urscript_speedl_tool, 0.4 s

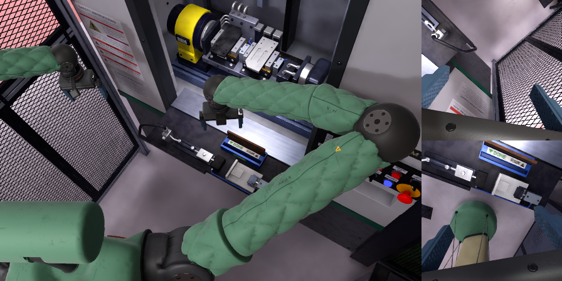R -63 1101 637, 0 100 0, 100 0 3, 110. L -539 1061 760, 0 100 0, -100 0 -3, 110. Base. Camera 1468, -8 88 47, 100 9 0

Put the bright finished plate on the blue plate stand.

speedl(in_tool([0.013, 0.003, -0.015, 0.17, 0.14, 0.10]), a=5) # right
rq_move(93) # right
speedl(in_tool([-0.032, -0.045, 0.022, -0.06, -0.18, 0.22]), a=5) # left
rq_move(106) # left
set_base([0.002, -0.001, -0.003])
